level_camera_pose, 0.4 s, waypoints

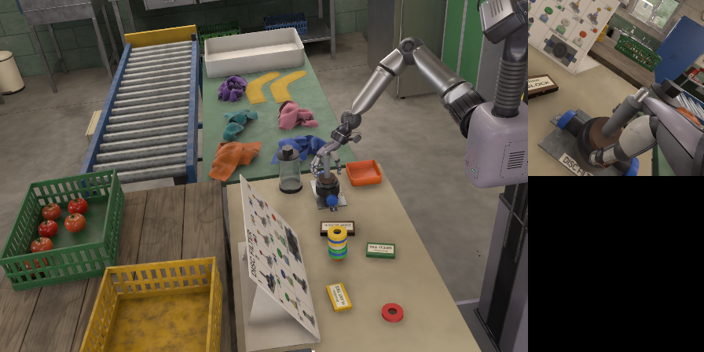R 117 1006 1464, 0 94 -34, -99 -3 -10, 68, tips 13 -1 105, 20 79 105, 5 80 106, -8 34 56. Base. Camera 1093, -6 56 83, 99 10 0
R529752616500594466401497490068t500500500i500500500m500500500r500500500 B500500500

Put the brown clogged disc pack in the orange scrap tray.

R529755616500594466401497490036t501520499i499487499m500487499r500500498 B501499500
